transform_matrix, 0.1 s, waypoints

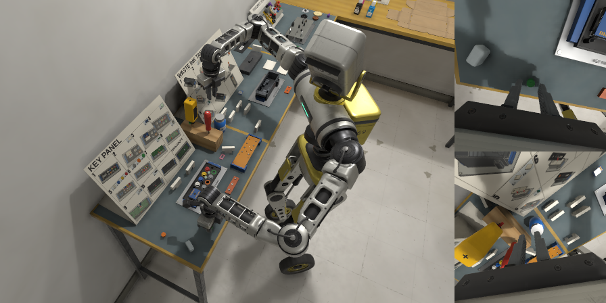R 399 -300 1052, 0 0 -100, -87 -50 0, 18. L 474 217 877, -1 0 -100, -58 -81 0, 33. Base. Camera 519 721 1960, -12 -61 -78, -99 16 2
right matrix: 0.499 -0.867 0.000 0.399 -0.867 -0.499 -0.005 -0.300 0.004 0.002 -1.000 1.052; gripper: 0.018
left matrix: 0.813 -0.582 -0.007 0.474 -0.582 -0.813 -0.001 0.217 -0.005 0.005 -1.000 0.877; gripper: 0.033
base: 0.000 0.000 0.000

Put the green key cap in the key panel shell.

right matrix: 0.511 -0.859 -0.002 0.400 -0.859 -0.511 0.000 -0.299 -0.001 0.002 -1.000 1.052
left matrix: 0.813 -0.582 -0.005 0.474 -0.582 -0.813 -0.002 0.217 -0.003 0.004 -1.000 0.871
base: -0.001 0.000 0.000
